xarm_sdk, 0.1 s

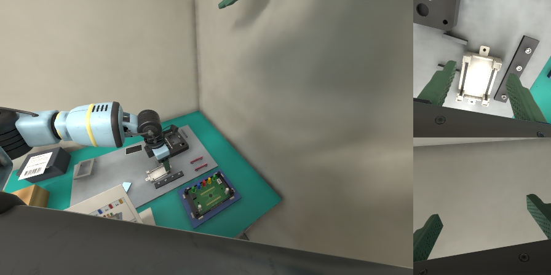R 632 53 1461, 76 56 -33, -17 -33 -93, 110. L 436 236 928, 0 0 -100, -73 -68 0, 65. Base. Camera 128 11 1417, 69 9 -71, 14 -99 0
right.set_servo_cartesian([631.5, 53.4, 1461.2, -109.6, -8.9, -50.4])
right.set_gripper_position(850)
left.set_servo_cartesian([435.6, 236.2, 927.9, -179.8, 0.2, -47.0])
left.set_gripper_position(506)
base.move(0.0, 0.0, 0.0)

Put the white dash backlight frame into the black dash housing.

right.set_servo_cartesian([631.9, 53.7, 1461.0, -109.8, -8.8, -50.4])
left.set_servo_cartesian([435.4, 236.2, 924.2, -179.8, 0.3, -47.0])
base.move(0.0, -0.2, 0.0)
